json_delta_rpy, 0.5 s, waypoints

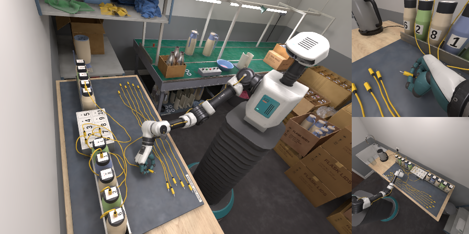R 630 -219 39, -4 58 -82, 100 8 1, 0, tips 17 37 106, 19 57 107, 7 45 63, -11 43 56, -22 42 51. Base. Camera 984 55 870, -62 -39 -68, -68 71 21

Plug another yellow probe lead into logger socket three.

{"arm": {"position": {"x": -1.0, "y": -14.1, "z": 49.0}, "rotation": {"roll": -22.4, "pitch": -11.3, "yaw": 11.1}, "thumb": {"thumb_x": 1.1, "thumb_y": 5.1, "thumb_z": -2.1}, "index": {"index_x": 1.0, "index_y": -5.1, "index_z": -2.2}, "middle": {"middle_x": 0.0, "middle_y": 0.0, "middle_z": -0.8}, "ring": {"ring_x": -0.1, "ring_y": 0.1, "ring_z": -0.5}, "little": {"little_x": 0.1, "little_y": 0.0, "little_z": -0.8}}}
